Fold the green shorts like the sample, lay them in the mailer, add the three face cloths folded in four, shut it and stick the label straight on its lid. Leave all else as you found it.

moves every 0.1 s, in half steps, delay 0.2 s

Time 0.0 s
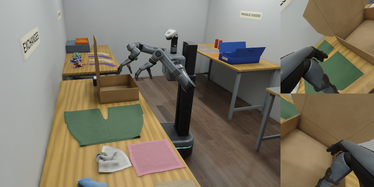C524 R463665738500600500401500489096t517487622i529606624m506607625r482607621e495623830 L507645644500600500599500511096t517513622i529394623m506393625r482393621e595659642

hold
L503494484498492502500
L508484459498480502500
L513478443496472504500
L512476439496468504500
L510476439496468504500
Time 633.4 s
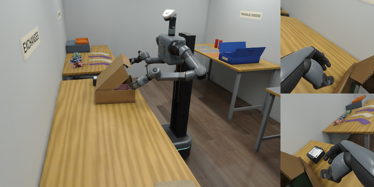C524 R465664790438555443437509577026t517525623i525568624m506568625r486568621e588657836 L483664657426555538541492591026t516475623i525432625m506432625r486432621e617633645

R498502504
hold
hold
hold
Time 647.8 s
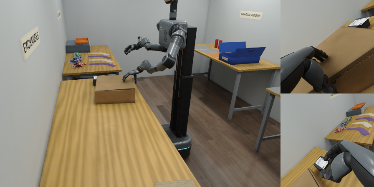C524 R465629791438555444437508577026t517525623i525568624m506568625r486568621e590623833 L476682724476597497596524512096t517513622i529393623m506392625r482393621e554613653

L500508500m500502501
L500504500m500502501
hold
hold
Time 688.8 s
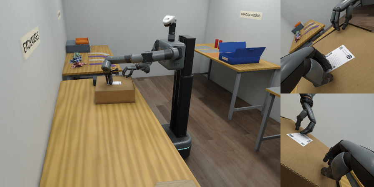C524 R463680755450586493414450489015t517531623i525563625m506563624r486563621e524666848 L433680705508600502513501401014t517468623i525438625m506438625r486437621e513610666

L534508501
L536508503m500498501
L535506505m500497501
L533506507m500495501
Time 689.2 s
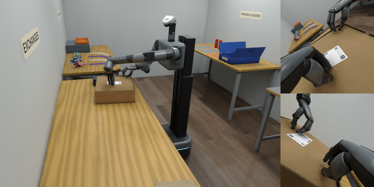C524 R463680755450586493414450488016t516531623i525563625m506563624r486563621e523666848 L439681705508600501513500401012t517468623i525438625m506442624r486437621e517606659

L519506514
L504504524m500495502
L497504530i500499500m500495502
Rt500492502 L495504535m500494503e488496517
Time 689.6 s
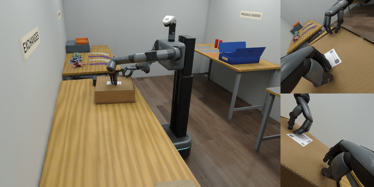C524 R463680755450586494414450488016t516531623i525563625m506563624r486563621e523666848 L444681707508600501513500401012t517468623i525439625m506441623r486438620e519605657

L495504533m500493503
L495504531
L497506530m500492503
L497506532
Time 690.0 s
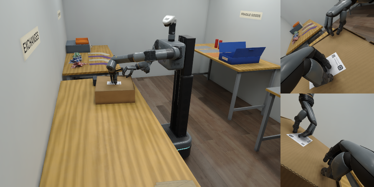C524 R463680755450586494414450488016t517531624i525563625m506563624r486563621e523666848 L443681714508600501513500401013t517468623i525438625m506440623r486438621e517605660

L495506533m500492504
L497506530m500492504
L508506521m500491504
L521506512
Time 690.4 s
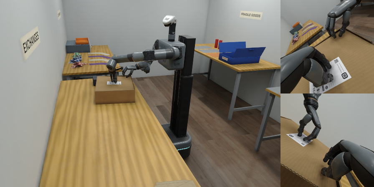C524 R463680755450586494414450488016t517531624i525563625m506563624r486563621e523666848 L442681720508600501513500401013t516468623i525438625m506440624r486438621e515605662

L527508506m500491504e509488487
L529508505
Rt500491501 L531508505
L528510501
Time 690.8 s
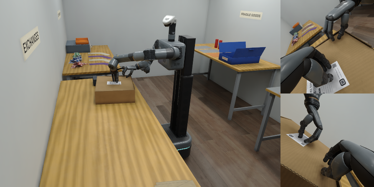C524 R463680755450586494414450489016t517531624i525563625m506563624r486563621e523666848 L447681722507600501513500401015t517468623i525438625m506436625r486438621e517602660

L519510490
L512510477m500496502
Rt499491502 L509510469
L509512465m500502500
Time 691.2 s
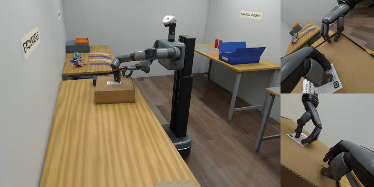C524 R463680755450586493414450489016t518530623i525563625m506563624r486563621e523666848 L450680720507600501513501401018t517468623i525438625m506431627r486438621e520601656

L507512465m500505500e505500491
Rt498491501 L505512465m500507499
L505512465m500507499
Rt498491501 L505510465m500507499
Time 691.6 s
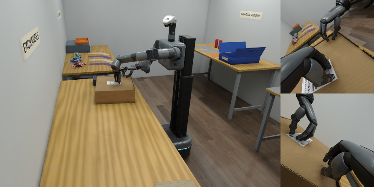C524 R463680755450586493414450489016t517531624i525563625m506563624r486563621e523666848 L452681714507600502513501401017t517468623i525438625m506432626r486438621e522601653

L505510465m500506499
L503508468
L502508480
hold
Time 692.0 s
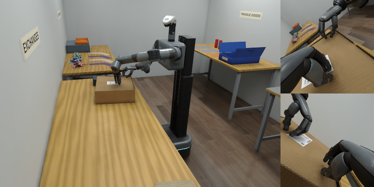C524 R463680755450586493414450489016t517531623i525563625m506563624r486563621e523666848 L453681707508600501513500401013t516469623i525438625m506439625r486438621e525602650

L500506496
Lm500499500
R500504500 L500502496
R500484500 L500484496
R500464500 L500462498e502476500
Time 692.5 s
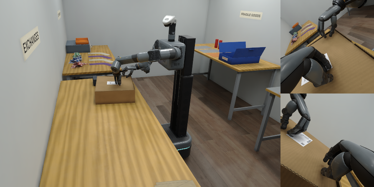C524 R463680755450586493414450488016t517530624i525563625m506563624r486563621e523666848 L453681707508600501513500401013t516468623i525438625m506439624r486438621e525602650

R500450500t500499500 L500448500m500499500
R502452500t501506499e481496490 L502450502
R500470500t501507499 L500470502
L498490500
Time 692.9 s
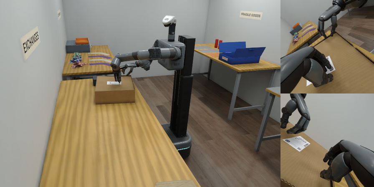C524 R463671755451587494414450488022t516525624i525563625m506563624r486563621e520666847 L453672706508600501513500401014t517468623i525438625m506438624r486438621e526597650

hold
R500500500
Rt500501500
L502500500
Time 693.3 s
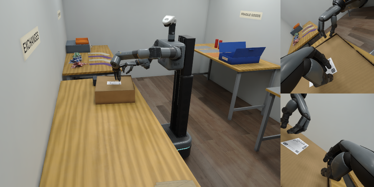C524 R463670755451587494414450488017t517529624i525563625m506563624r486563621e520666846 L452671706509600501513500401014t517468623i525438625m506438624r486438621e527596650

R502500500 L502500500
L502502500
hold
hold
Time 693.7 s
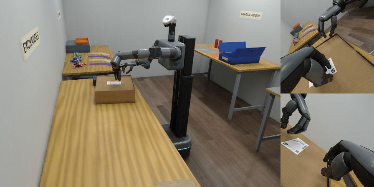C524 R463670755450587494414450488016t517530624i525563625m506563624r486563621e520666846 L453671706509600501513500401014t517468623i525438625m506438624r486438621e527596649

hold
R482492526500498502500t500495500i501506500m500506500r499506500 L512486475504492504500t500506500i501494500m500494500r499494500
R465486551500496502500t500489500i501511500m500511500r499510500 L521472450509482507500t500512500i501489500m500488500r499490500
R464484562498496502500t500485500i501515500m500515500r499511500 L525466439509478507500t500516500i501484500m500485500r499489500e566476456
R464484562498496504500t500483500i502517500m500516500r499515500 L525466441509480507500t500517500i502483500m500484500r499487501
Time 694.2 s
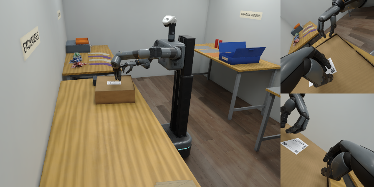C524 R460669759450586493415450487022t517528624i525566625m506566624r486567621e522662853 L454669703507600503518502402020t516471623i525435625m506435624r486434621e533595644

R460484564500496504500t500482500i502517500m500517500r498517500e524436564 L523466442509480507500t500518500i502483500m500483500r499485501
R458486562500496504500t500483500i501516500m500516500r498519500e525434558 L523468442511480507500t500517500i502484500m500483500r499483501
R459486560498496504500r499512500e529434550 L523470440511478507500r499485499
R462484562498496504500 L525470439509478507500r499491499
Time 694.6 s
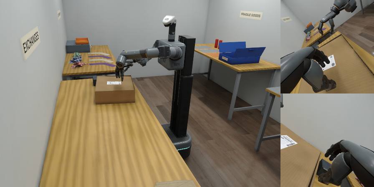C524 R452665772448585491416448485064t517507624i527588625m506587625r484586621e527648867 L459661690500599511533510406063t516493624i527413625m506413625r484417622e548591636

R462482562500496504500 L525466441509480507500
R462484562500498504500 L525466443509480507500
R460486562498498504500 L523470442509480507500
R460486562498496504500 L523470442509480507500
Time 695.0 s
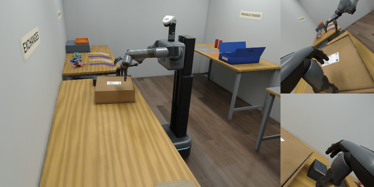C524 R443661786447584489418445482080t516498624i528595625m506595625r483595621e535635875 L464654677491598517547519414079t516501624i528405625m506405624r483405621e563589632

R460484562500496504500e528466516 L523468442511480507500
R463486558500496504500 L523470446509480507500
R477492536 L513482467505488506500
L503496490502496502500
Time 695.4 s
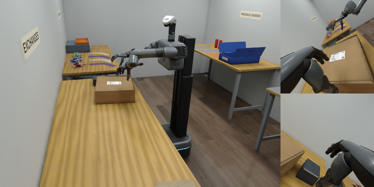C524 R434658799445582486420443479080t516498624i528595625m506595625r483595621e541629878 L468647664483596523558529424080t516501624i528405625m506405624r483405621e576588631

hold
R498500500
L500500500
hold
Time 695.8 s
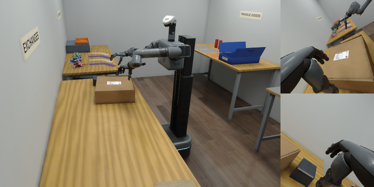C524 R432657802445582486421443479080t516498624i528595625m506595625r483595621e542629878 L469646661480595524561531427080t516501624i528405625m506405624r483405621e577588631

hold
hold
L500500500
hold
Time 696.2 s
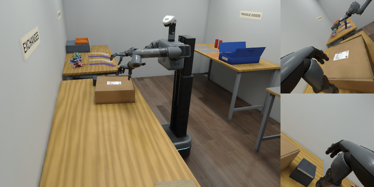C524 R433657802445582486421443479080t516498624i528595625m506595625r483595621e542629878 L469646661480595523560531427080t516501624i528405625m506405624r483405621e577588631

hold
hold
hold
hold
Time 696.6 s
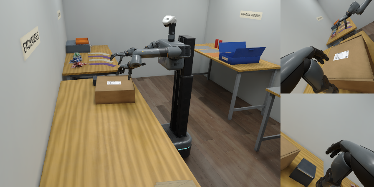C524 R433657802445582486421443479080t516498624i528595625m506595625r483595621e542629878 L469646661480595523560531426080t516501624i528405625m506405624r483405621e577588631

hold
hold
hold
hold
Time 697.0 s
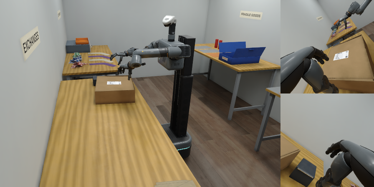C524 R432657802445582486421443479080t516498624i528595625m506595625r483595621e542629878 L469646661480595523560531426080t516501624i528405625m506405624r483405621e577588631

hold
hold
hold
hold
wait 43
done
